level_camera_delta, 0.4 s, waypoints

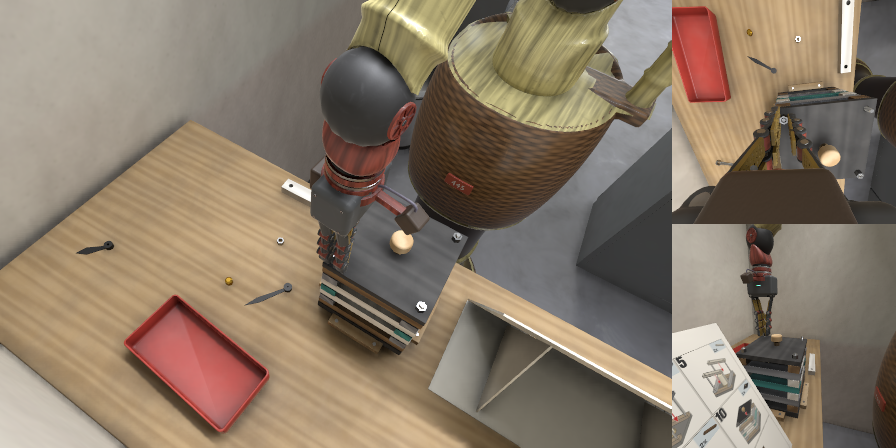R 46 498 279, 0 100 1, 57 -1 82, 12. Base. Camera 695, 7 83 55, 100 -8 0

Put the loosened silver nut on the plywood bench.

R500501500500391499497 B500500500
